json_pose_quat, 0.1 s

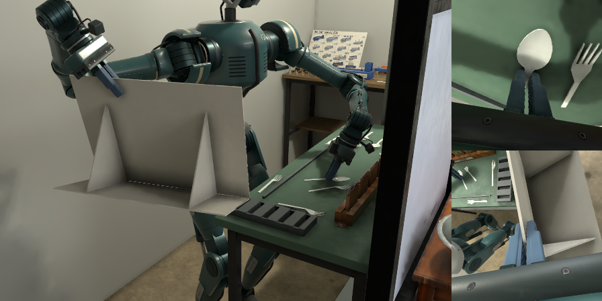R 259 -557 392, 37 46 -81, 48 -84 -26, 3. L 384 114 19, -28 -26 -92, 70 -71 -1, 6. Base. Camera 1196 -1065 623, -70 62 -34, 67 74 -1
{"right": {"position": [0.259, -0.557, 0.392], "rotation": [0.193, -0.929, -0.206, -0.240], "gripper": 0.003}, "left": {"position": [0.384, 0.114, 0.019], "rotation": [0.069, 0.907, 0.373, -0.181], "gripper": 0.006}, "base": [0.000, 0.000, 0.000]}

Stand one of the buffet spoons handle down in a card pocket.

{"right": {"position": [0.259, -0.557, 0.393], "rotation": [0.194, -0.928, -0.206, -0.243], "gripper": 0.000}, "left": {"position": [0.384, 0.113, 0.024], "rotation": [0.069, 0.908, 0.373, -0.178], "gripper": 0.000}}
